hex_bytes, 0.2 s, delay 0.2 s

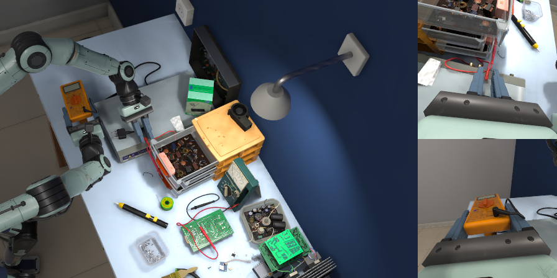R -231 1564 990, -36 1 93, 92 -14 36, 75. L -13 1591 914, 38 69 -61, -85 1 -53, 20. Camera 1654, 10 86 50, 99 -12 0

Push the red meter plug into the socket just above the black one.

8008008008008008004DA83F7FE7C2800800800FEA
